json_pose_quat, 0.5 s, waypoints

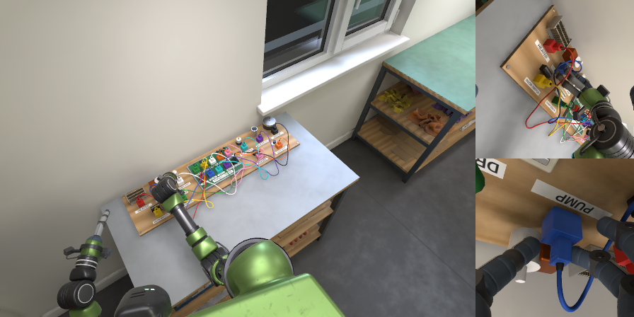R 739 -185 851, 46 22 -86, -55 84 -7, 34, tips 0 -21 146, 12 44 150, -12 17 145. L 564 69 1028, 69 -37 -63, 45 -47 76, 126, tips 0 75 145, 12 -74 147, -12 -74 147. Base. Camera -49 -93 1995, 51 -33 -79, -56 -83 -2
{"right": {"position": [0.739, -0.185, 0.851], "rotation": [0.260, -0.284, 0.922, 0.040], "gripper": 0.034, "thumb": [0.000, -0.021, 0.146], "index": [0.012, 0.044, 0.150], "middle": [-0.012, 0.017, 0.145]}, "left": {"position": [0.564, 0.069, 1.028], "rotation": [0.347, 0.816, 0.383, 0.259], "gripper": 0.126, "thumb": [0.000, 0.075, 0.145], "index": [0.012, -0.074, 0.147], "middle": [-0.012, -0.074, 0.147]}, "base": [0.000, 0.000, 0.000]}

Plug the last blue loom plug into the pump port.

{"right": {"position": [0.739, -0.182, 0.853], "rotation": [0.262, -0.284, 0.921, 0.038], "gripper": 0.022, "index": [0.012, 0.020, 0.147], "middle": [-0.012, 0.017, 0.146]}, "left": {"position": [0.564, 0.068, 1.028], "middle": [-0.012, -0.075, 0.147]}, "base": [0.000, 0.000, -0.001]}
